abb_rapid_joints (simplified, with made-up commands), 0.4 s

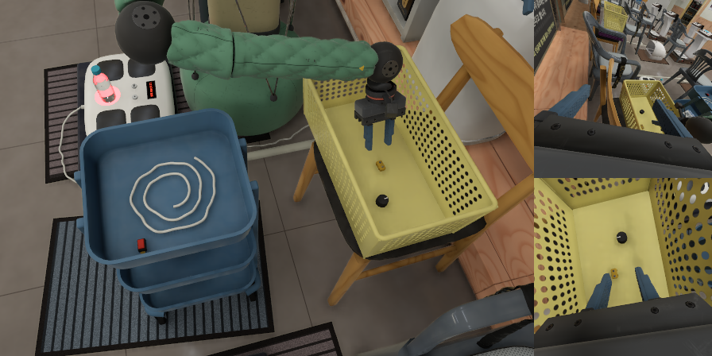R joints 75 -2 -101 91 48 -76 85, 669 334 581, 43 12 -90, 28 -96 0, 42. L joints 25 124 -53 129 -59 -12 -11, 568 631 891, 89 -14 -43, -11 -99 9, 110. Torso joints 465. Camera 1242 12 1471, -47 4 -88, 4 100 2
T_ROB_R: MoveAbsJ [75.4,-2.0,-101.5,91.1,47.8,-76.1,85.5], v10, fine, tool0;
T_ROB_R: g_MoveTo 42.1;
T_ROB_L: MoveAbsJ [25.1,124.3,-53.5,129.4,-59.2,-11.8,-11.4], v10, fine, tool0;
T_ROB_L: g_MoveTo 110.0;
Set_torso [465.0];

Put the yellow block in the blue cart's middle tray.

T_ROB_R: MoveAbsJ [72.0,-5.0,-103.3,86.2,47.0,-74.1,85.1], v150, fine, tool0;
T_ROB_L: MoveAbsJ [25.1,124.3,-53.4,129.5,-59.1,-11.8,-11.4], v10, fine, tool0;
